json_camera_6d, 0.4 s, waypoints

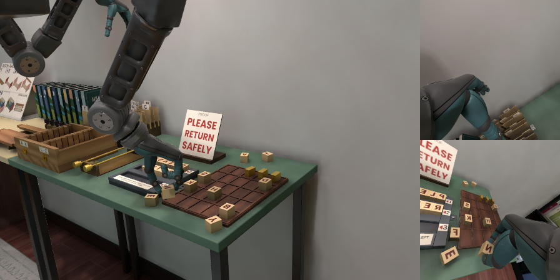R -99 108 864, 6 95 30, 96 -14 25, 13, tips 15 27 124, 15 66 125, 7 44 68, -10 41 60. L -318 -385 1326, 6 95 31, -63 27 -73, 96, tips 15 12 123, 21 -106 124, 4 -106 125, -13 -107 122. Camera 1235, -6 -95 -31
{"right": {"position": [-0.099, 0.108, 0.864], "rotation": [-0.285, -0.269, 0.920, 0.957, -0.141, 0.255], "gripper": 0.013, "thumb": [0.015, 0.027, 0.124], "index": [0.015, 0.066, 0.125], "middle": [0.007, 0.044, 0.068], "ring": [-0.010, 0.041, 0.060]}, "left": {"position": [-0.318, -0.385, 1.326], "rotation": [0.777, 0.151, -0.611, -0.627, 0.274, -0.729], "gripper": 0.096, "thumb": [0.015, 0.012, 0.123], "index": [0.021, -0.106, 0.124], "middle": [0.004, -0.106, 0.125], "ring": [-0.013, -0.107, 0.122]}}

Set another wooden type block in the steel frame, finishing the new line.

{"right": {"position": [-0.137, 0.083, 0.947], "rotation": [-0.484, -0.237, 0.842, 0.873, -0.197, 0.446], "gripper": 0.000, "thumb": [0.016, 0.037, 0.122], "index": [0.017, 0.056, 0.123], "middle": [0.007, 0.044, 0.063], "ring": [-0.010, 0.042, 0.057]}, "left": {"position": [-0.319, -0.385, 1.326], "rotation": [0.777, 0.151, -0.611, -0.627, 0.274, -0.729], "gripper": 0.096, "thumb": [0.015, 0.012, 0.123], "index": [0.021, -0.106, 0.124], "middle": [0.004, -0.106, 0.125], "ring": [-0.013, -0.107, 0.122]}}
